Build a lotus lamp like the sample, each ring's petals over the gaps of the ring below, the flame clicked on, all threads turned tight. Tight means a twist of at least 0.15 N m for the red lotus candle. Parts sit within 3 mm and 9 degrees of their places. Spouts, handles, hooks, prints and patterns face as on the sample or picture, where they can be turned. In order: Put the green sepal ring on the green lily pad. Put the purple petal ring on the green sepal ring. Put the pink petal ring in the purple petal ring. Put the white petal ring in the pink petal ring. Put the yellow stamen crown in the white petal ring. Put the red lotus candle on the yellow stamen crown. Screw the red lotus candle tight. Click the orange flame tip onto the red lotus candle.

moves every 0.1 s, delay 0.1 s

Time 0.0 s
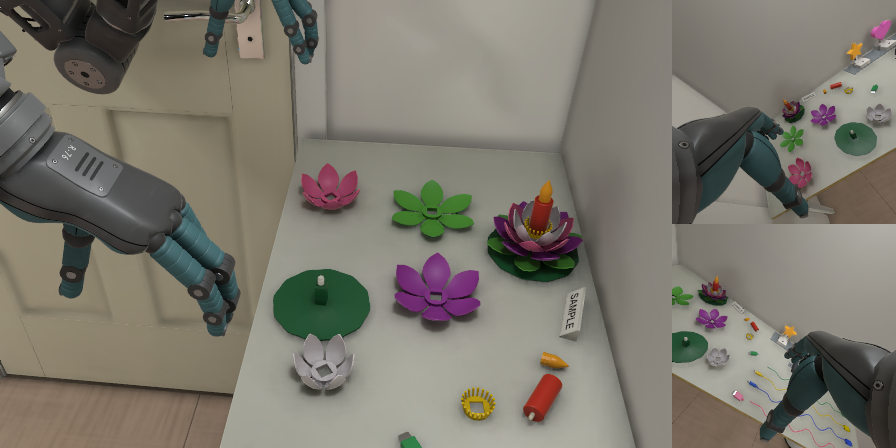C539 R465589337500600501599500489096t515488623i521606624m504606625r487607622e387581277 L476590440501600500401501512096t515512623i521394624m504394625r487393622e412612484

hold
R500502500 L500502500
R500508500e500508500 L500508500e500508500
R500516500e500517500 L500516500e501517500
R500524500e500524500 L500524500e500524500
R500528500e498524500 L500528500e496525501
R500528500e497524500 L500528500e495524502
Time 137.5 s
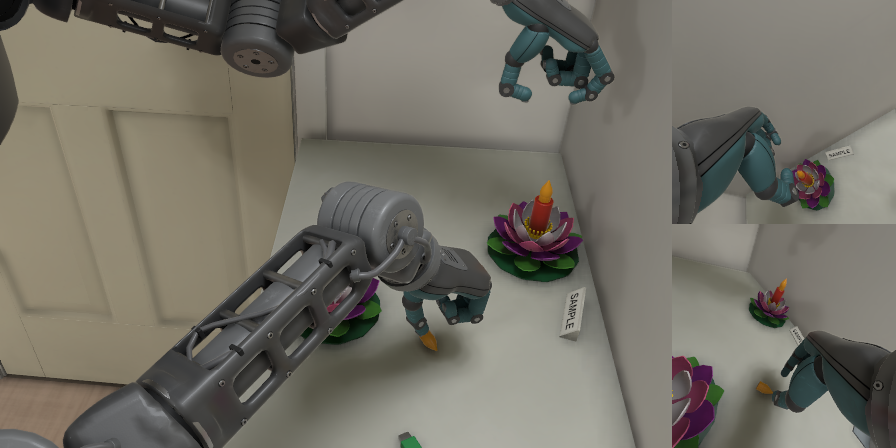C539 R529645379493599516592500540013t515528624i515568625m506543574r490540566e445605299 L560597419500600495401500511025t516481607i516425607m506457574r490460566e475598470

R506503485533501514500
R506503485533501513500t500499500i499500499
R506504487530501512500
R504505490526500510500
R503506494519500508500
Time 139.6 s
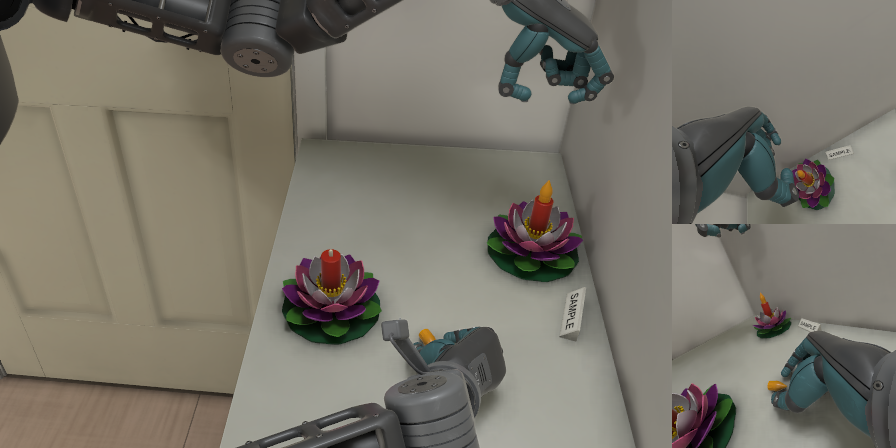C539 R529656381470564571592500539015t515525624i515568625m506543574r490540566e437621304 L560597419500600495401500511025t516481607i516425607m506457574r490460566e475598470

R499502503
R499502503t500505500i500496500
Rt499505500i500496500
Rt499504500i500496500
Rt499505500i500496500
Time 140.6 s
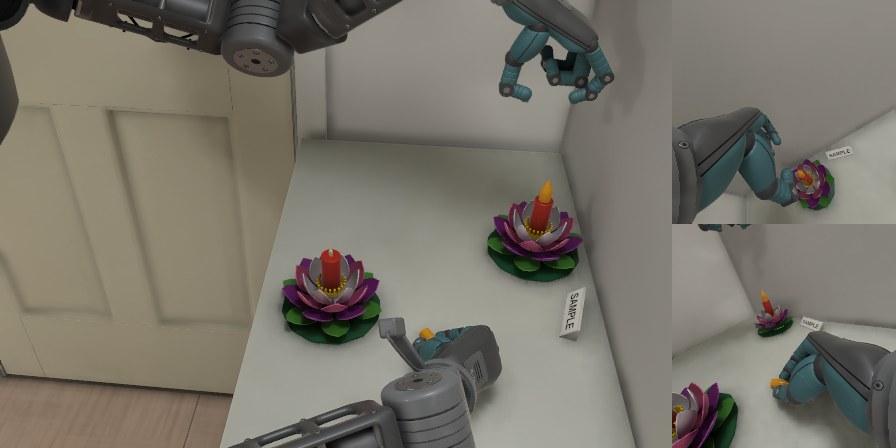C539 R528655382470564571592500539002t515535624i516561625m506544574r490540565e437621304 L560597419500600495401500511025t516481607i516425607m506457574r490460566e475598470

R499474501498500499500t502514495i502488496m500500497e503488489
R496468503494499497500t502513496m500500497r500500497
R490464507487498494500m500500497r500500497
R483464512479497491500t502514495i502486495m500500497
R478468516473496488500t502518494i503484494m500500497r500500497
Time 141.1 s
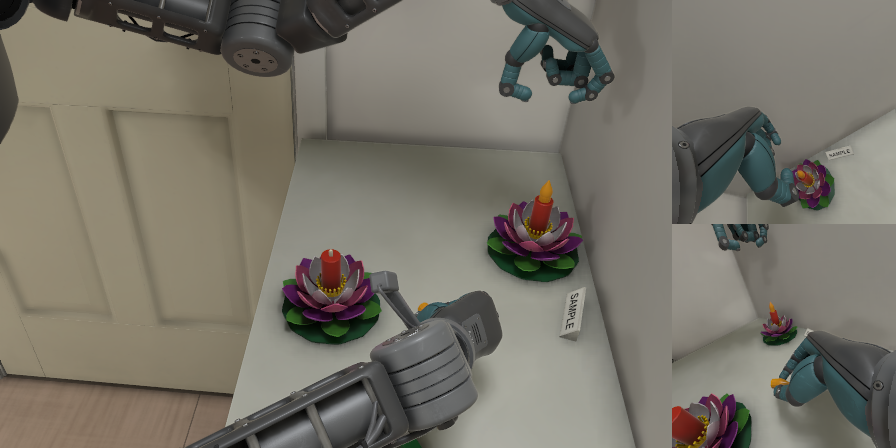C539 R526642383473574561592500540001t516536624i516560625m506544569r490540561e439612297 L560597419500600495401500511025t516481607i516425607m506457574r490460566e474598470

R475473518470496486500t502521492i503481492m500500497
R473475519469495485500t503523490i504478491m500500497r500501497
R473476519469496484500t503526489i504475489m500500497
R473476519469496483500t504528487i505473487m500500497
R473477519470496483500i503472486m500501498r500501499
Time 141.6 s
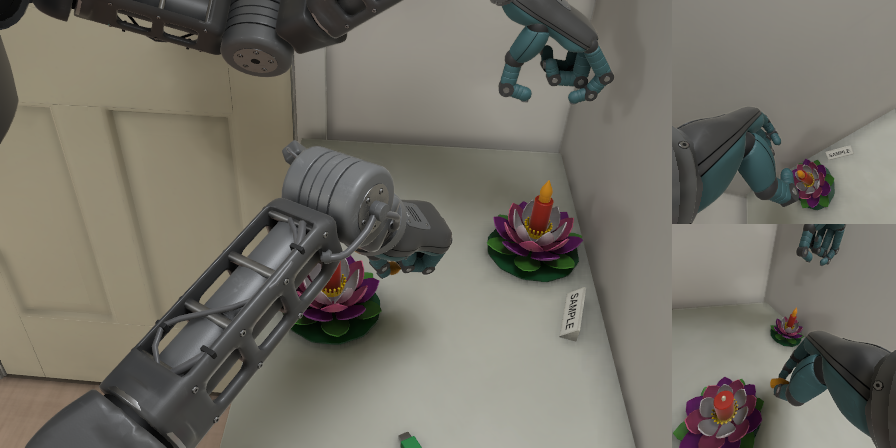C539 R514630390494599514588499547000t515537624i520560625m506544565r490541557e447599297 L560597419500600495401500511025t516481607i516425607m506457574r490460566e474598470

R473478519470496483500t506528487
R473481519470496483500t507528487i504473487m500501499r500501499
R473484519471496482500
R476495516475496484500e520480533
R482511512481497488500e513490526
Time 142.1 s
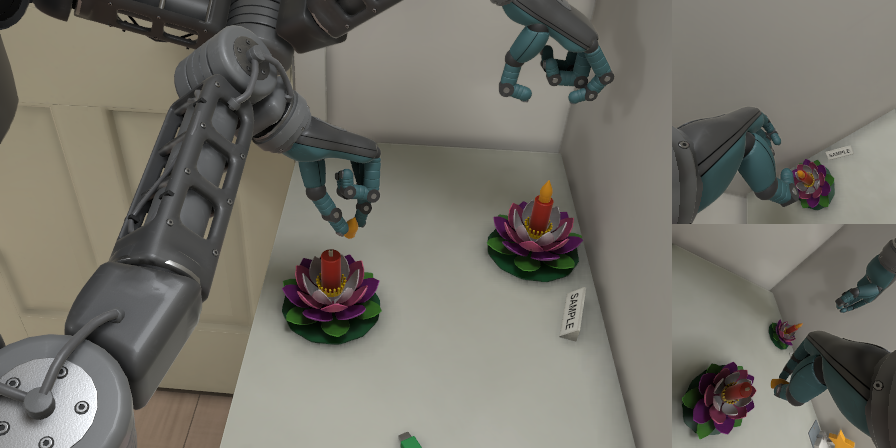C539 R501620398525591466584497554001t516536624i516560625m506545563r490542556e459588312 L560597419500600495401500511025t516481607i516425607m506457574r490460566e475598470

R490521506488499493500e506500517
R495520503t504525489i504477490r500501500
R499515501t503521491i503481492
R500510500t502514495i501487496r499501499
R500506500t503512496i501489496
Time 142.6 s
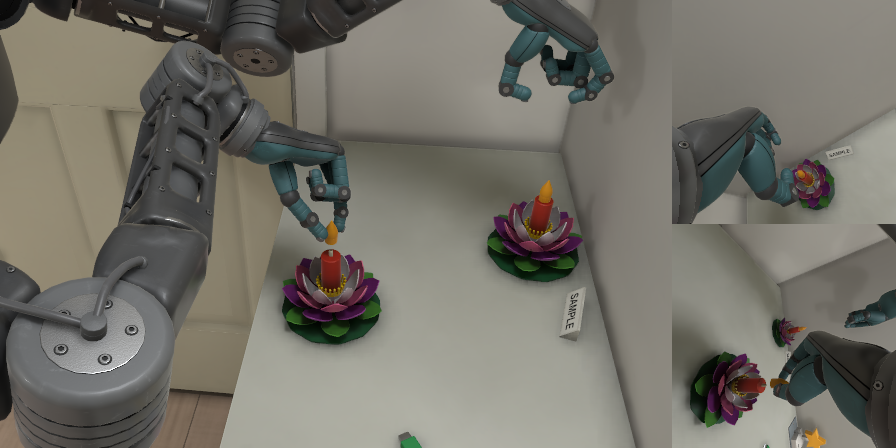C539 R498628399533582454583498555001t516536624i516560625m506545563r490543556e460589317 L560597419500600495401500511025t516481607i516425607m506457574r490460566e474598470

R500503500
R500502500t502512496
hold
hold
hold
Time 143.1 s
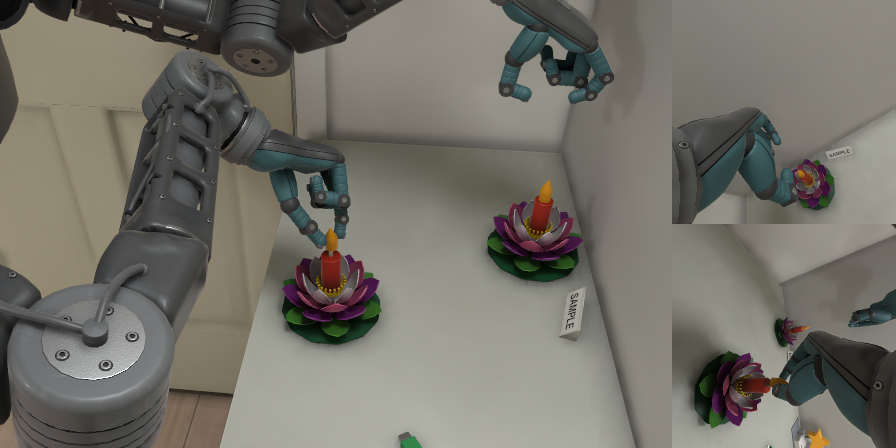C539 R498629399533582454583498556002t518536624i516560625m506545563r489544555e460590316 L560597419500600495401500511025t516481607i516425607m506457574r490460566e474598470

R500500500493499501500
R499500500488499503500t500512496r500500501
R499501501490500503500
R500503500
R500504499499500500500
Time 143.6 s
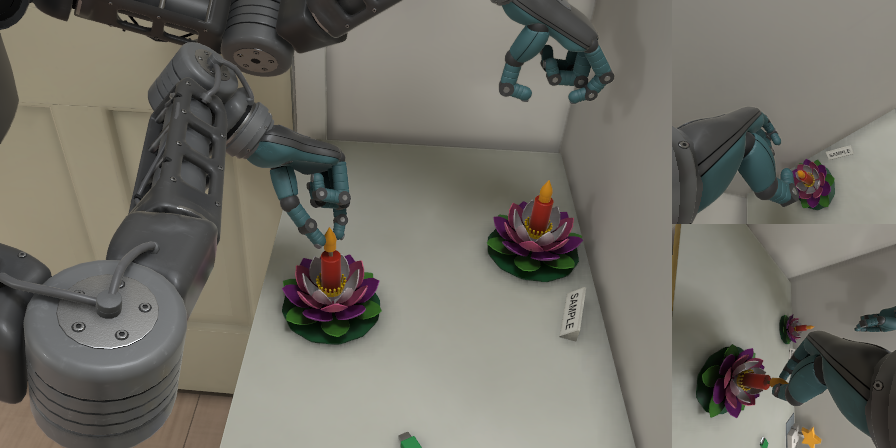C539 R497629399531577445583507556002t518536624i516560625m506545563r489544556e461588321 L560597419500600495401500511025t516481607i516425607m506457574r490460566e474598470

R500504499
R499504500
R499505500t499514495i502486495
Rt501517494i503483494
Rt502520492i504480492
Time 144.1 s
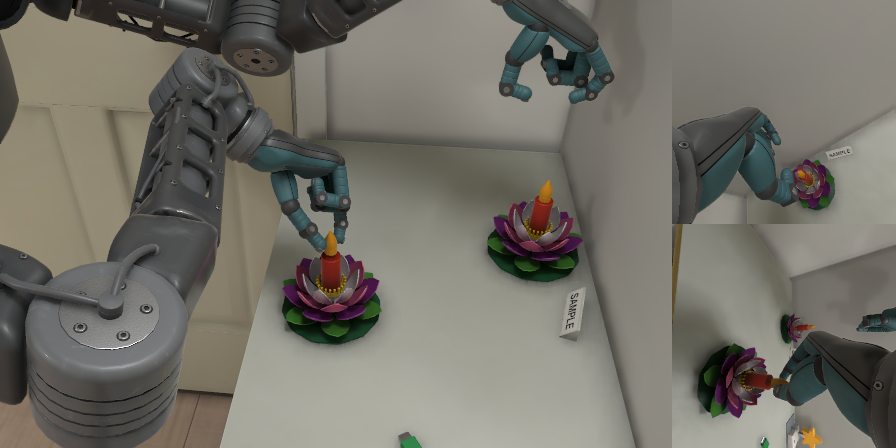C539 R497630399532577445583506556002t516536624i516560625m506545563r489544556e461589321 L560597419500600495401501511025t516481607i516425607m506457574r490460566e474598470

Rt503523491i504478491
Rt503525489i504475489
Rt504528487i504472486
R498503498502500498500i505472487
R497504497505500494500t505527488
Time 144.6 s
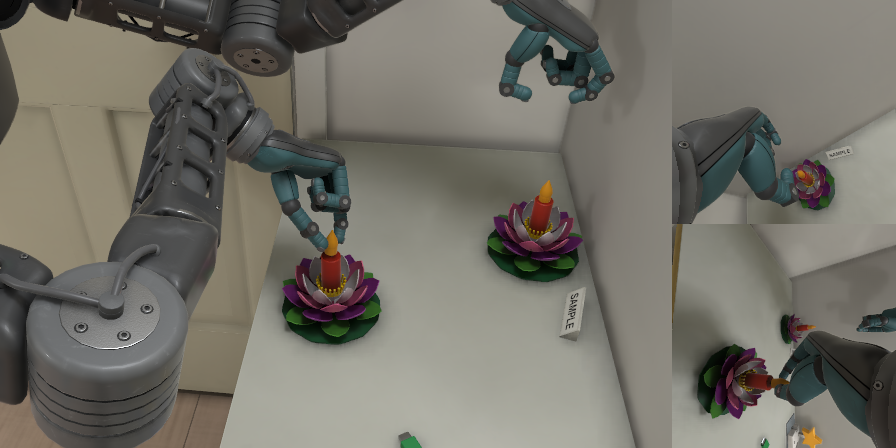C539 R497630399533577445583505556001t515537624i516560625m506545563r489544556e461589320 L560597419500600495401501511025t516481607i516425607m506457574r490460566e474598470

R496505496506500493500
R497506497504500495500
R498506498
hold
hold
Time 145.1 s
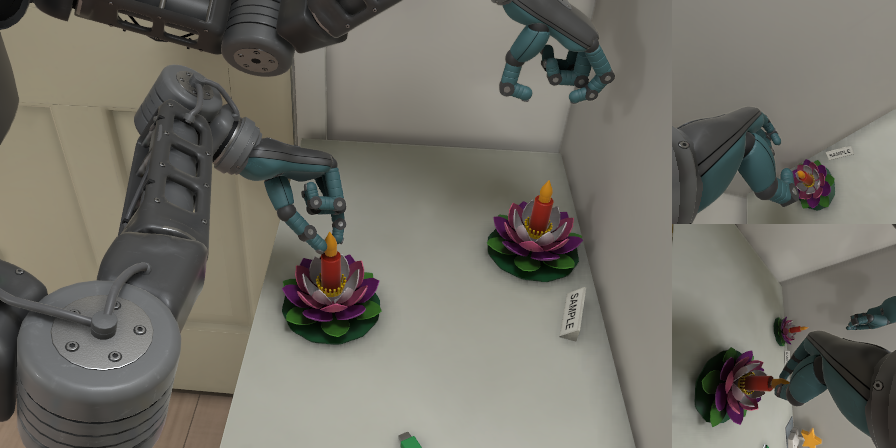C539 R497631399539577450582495556001t515537624i516560625m506545562r489544556e460590318 L560597419500600495401501511025t516481607i516425607m506457574r490460566e474598470

hold
R498506498499500500500
R498507498
R498508498499501501500t507527487
hold
hold
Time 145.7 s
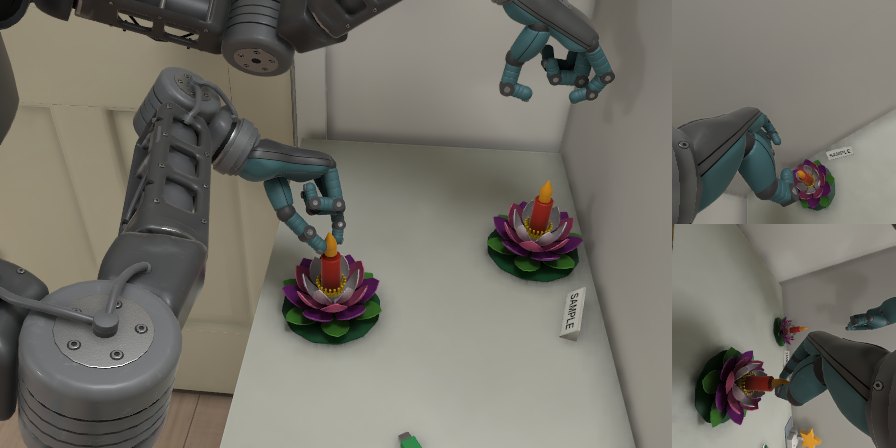C539 R497631399539577449583495556001t515537624i516561625m506545562r489544556e460591318 L560597419500600495401501511025t516481607i516425607m506457574r490460566e474598470

hold
hold
R499505498500500502500
R499505498500500504500
R499506498
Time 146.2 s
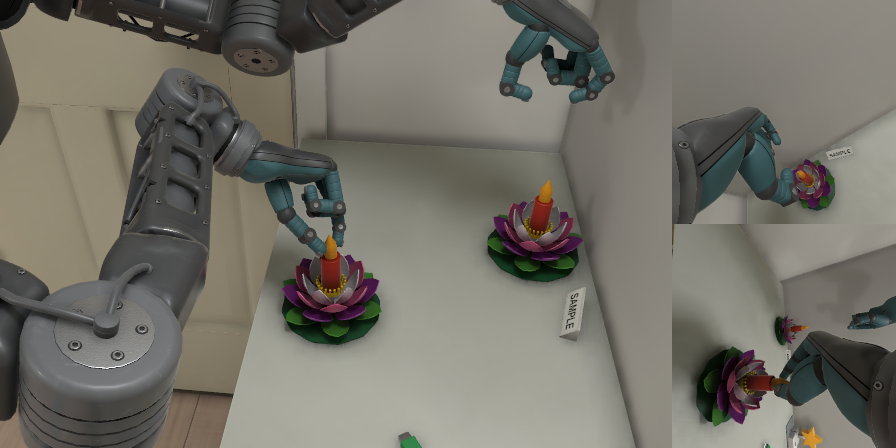C539 R497632399538578449583496556000t516538623i516561625m506545562r489544556e460591318 L560597419500600495401501511025t516481607i516425607m506457574r490460566e474598470

R498507498
hold
hold
hold
R498507498499500502500
R498508498
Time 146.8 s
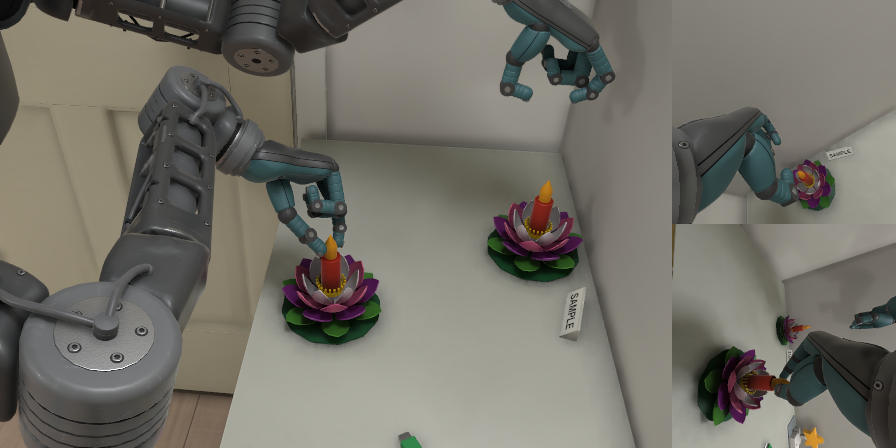C539 R497632399537578449583497556000t515538623i516561625m506545562r489544556e460591318 L561597419500600495401501511025t516481607i516425607m506457574r490460566e474598470

R497509498e500499499
hold
hold
hold
R498505498t503527487
R499502498t503521491i504478491
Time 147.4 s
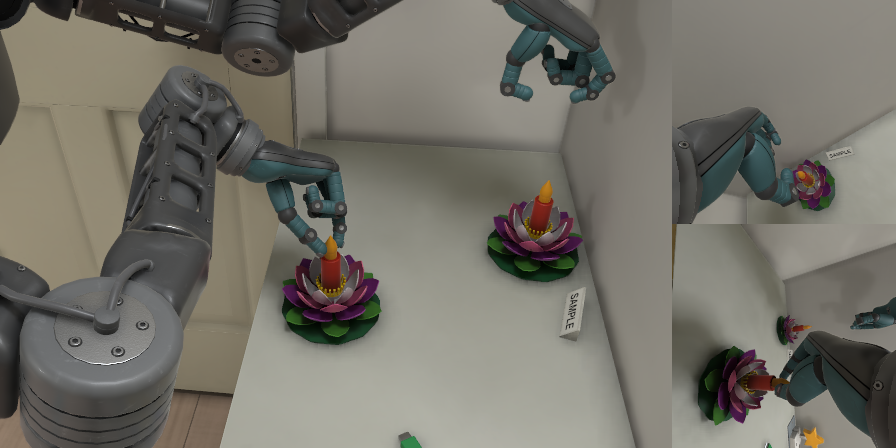C539 R497632399537578449583498556001t515537623i516561625m506545562r489544556e460590318 L561597419500600495401501511025t516481607i516425607m506457574r490460566e474598470

R500499499t501507498i501492498
R500498499t500499500i500501500
R500497499t500497500i500503500
R501496499t500500499i500500499
R501491500t500499500i500501500
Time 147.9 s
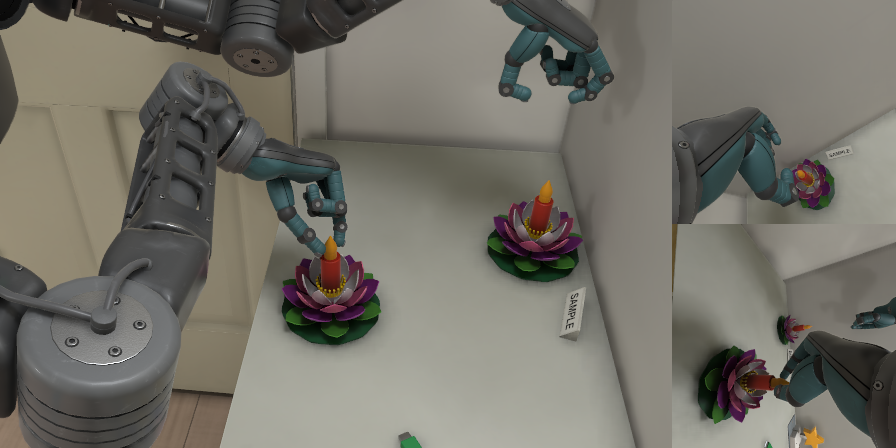C539 R497631399536578449583499556004t515535624i515564625m506545562r489544556e460589318 L560597419500600495401500511025t516481607i516425607m506457574r490460566e474598470

R500486500t500489500i500508500m500500502r500499502
R499478500t500482501i500514501m500499505r501498505
R498472498m500498508r501497507
R494466490m500498508r500498507
R489464483t500496500m500500506r500499505e499481485
